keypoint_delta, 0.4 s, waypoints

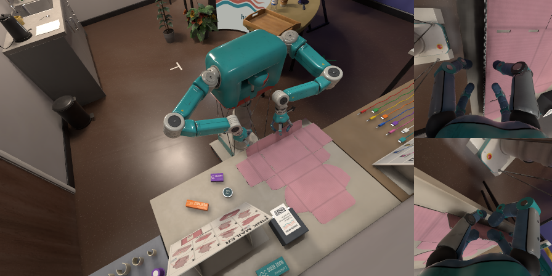R 105 974 640, 31 94 16, 84 -35 43, 6, tips 0 0 123, 19 0 91, 0 19 91, -19 0 91. L 328 975 695, 14 95 -28, 94 -22 -26, 51, tips 0 32 123, 33 0 123, 0 -33 123, -33 0 123. Base. Camera 1035, -9 82 56, 99 11 0

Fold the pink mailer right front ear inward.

R500500500504499503496502499t500500499i500500500m500500501r500500500 L500500500487503504513497497t500492500i492500500m500508500r508500500 B501500500
